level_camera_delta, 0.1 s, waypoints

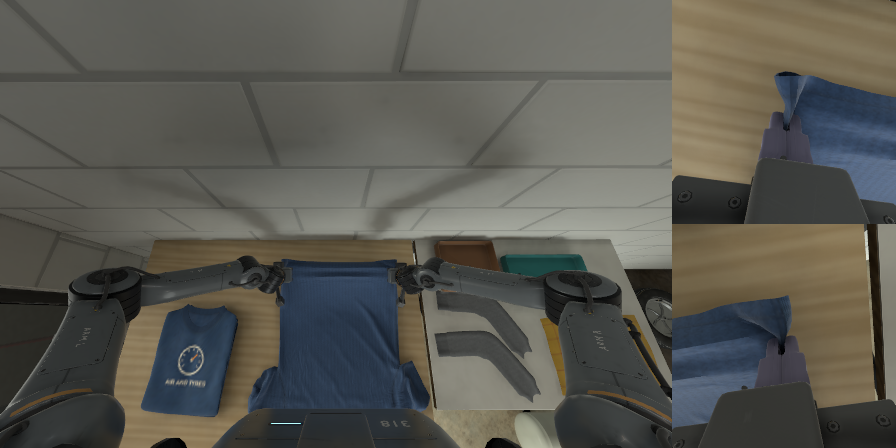R 233 923 153, 0 96 27, 100 0 0, 4. L -205 924 155, 0 96 27, 100 0 0, 3. Base. Head 0 69. Camera 1013, 0 93 36, 100 0 0

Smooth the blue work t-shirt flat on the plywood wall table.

R500521515493500499502 L499522515493500500502 B500500500 E499498
